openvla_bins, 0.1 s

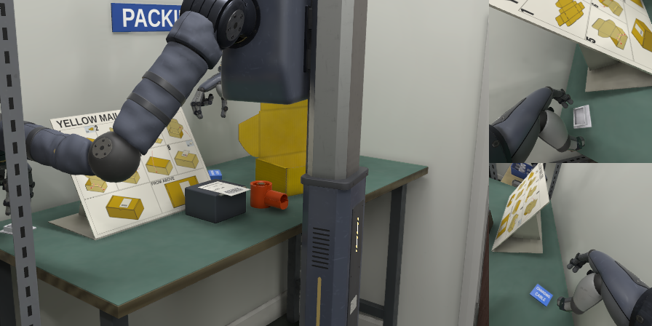R -105 -156 1863, 3 99 12, -96 6 -27, 60, tips 15 9 124, 23 84 126, 6 84 125, -10 40 66, -21 40 59. L -527 94 1353, -14 96 24, -5 24 -97, 68, tips 15 -5 124, 24 -88 125, 6 -88 125, -10 -40 67, -21 -39 59. Base. Camera 486, 0 -97 -23

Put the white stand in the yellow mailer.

129 145 132 129 128 129 158 128 128 128 128 128 128 128 128 128 128 128 128 128 128 128 125 128 131 128 138 130 181 128 128 128 128 128 128 128 128 128 128 128 128 128 128 128 128 128 128
